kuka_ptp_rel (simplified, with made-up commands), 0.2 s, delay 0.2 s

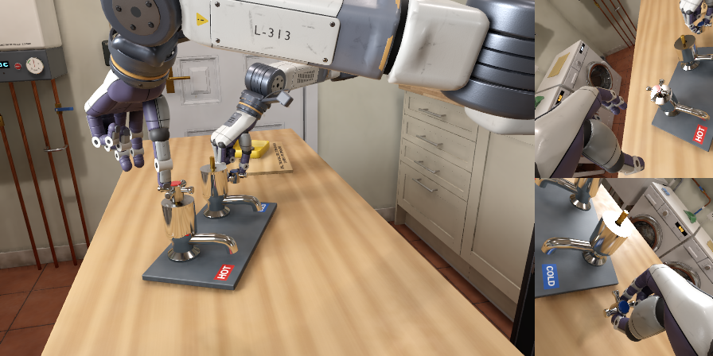R joints 77 14 -85 74 65 -53 21, 640 60 52, 0 0 -100, 73 68 0, 8, tips 15 30 124, 16 62 125, 7 44 68, -10 40 60, -21 40 54. L joints 89 58 -75 59 107 -73 -42, 650 446 202, 0 0 -100, -76 65 -1, 77, tips 15 -1 124, 24 -93 126, 6 -93 125, -10 -40 66, -21 -39 59. Torso joints 715. Base. Camera 412 912 368, 17 -92 -35, -99 -16 -4

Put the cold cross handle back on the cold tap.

R: PTP_REL {A1 4.06, A2 -7.63, A3 1.59, A4 -7.88, A5 2.16, A6 -2.85, A7 -0.37}
R: GRIP(0.0)
R: SET_thumb({thumb_x 0.1, thumb_y 3.9, thumb_z -0.1})
R: SET_index({index_x 0.7, index_y -3.9, index_z -1.1})
R: SET_middle({middle_x 0.1, middle_y 0.1, middle_z -1.9})
R: SET_little({little_x -0.5, little_y 1.5, little_z -1.3})
L: PTP_REL {A1 0.21, A2 -0.09, A3 -0.01, A4 -0.06, A5 -0.07, A6 -0.18, A7 0.11}
L: GRIP(77.4)
SET_torso({t1 -1.7})
